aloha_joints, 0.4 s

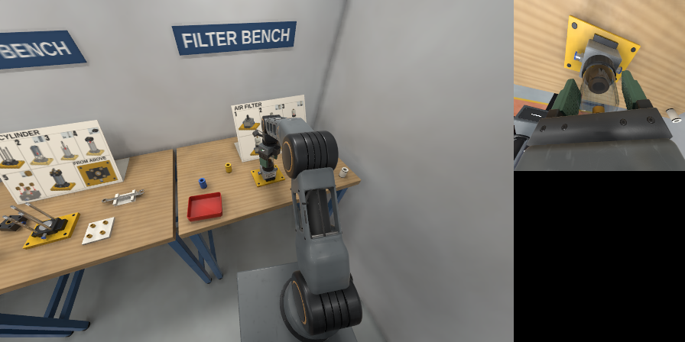R joints 0 39 77 0 64 140, 603 5 115, 0 0 -100, 65 -76 0, 66. Torso joints 530. Camera 20 154 659, 69 -11 -72, -16 -99 0
[-0.008, 0.673, 1.346, 0.005, 1.119, 2.440, 0.71, 0.530]

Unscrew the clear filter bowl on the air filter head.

[-0.008, 0.673, 1.346, 0.005, 1.120, 2.440, 0.13, 0.530]
